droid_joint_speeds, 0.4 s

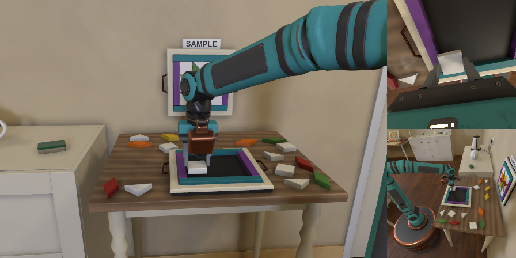R joints -9 -5 115 0 70 -153, 583 80 66, 0 1 -100, -32 -95 -1, 53. Base. Camera -121 414 424, 86 -40 -31, -41 -91 1

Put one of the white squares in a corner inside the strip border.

[-0.01, 0.00, 0.01, 0.00, -0.01, 0.01, 0.61, 0.000, 0.000, 0.000]
